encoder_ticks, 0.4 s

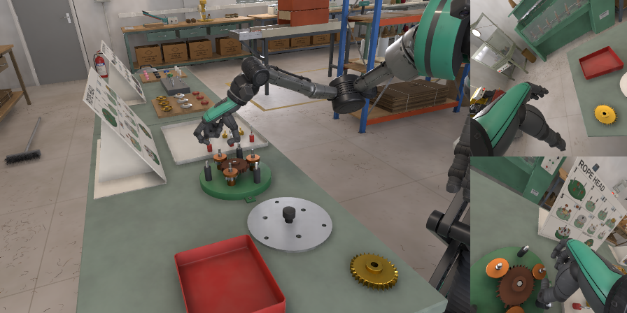R joints -2 48 31 105 31 -82 31, 432 -581 89, 0 0 -100, 73 -68 1, 29, tips 16 16 107, 16 78 107, 6 43 74, -10 40 66, -21 39 60. L joints 105 29 -78 115 65 -98 82, 460 1 264, 0 0 -100, -100 0 0, 96, tips 15 12 123, 21 -106 124, 4 -106 125, -13 -107 122, -28 -104 102. Torso joints 234. Camera 891 87 468, -54 -71 -46, -77 63 -6
2030,2600,2405,3242,2405,1114,2405,29,16,16,107,16,78,107,6,43,74,-10,40,66,-21,39,60,3242,2374,1156,3356,2786,938,2980,96,15,12,123,21,-106,124,4,-106,125,-13,-107,122,-28,-104,102,234

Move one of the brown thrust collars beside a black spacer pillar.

2013,2566,2381,3220,2374,1170,2406,30,16,16,107,16,78,108,6,44,74,-10,40,66,-21,39,59,3242,2374,1156,3356,2786,938,2980,96,15,12,123,21,-106,124,4,-106,125,-13,-107,122,-28,-104,102,234
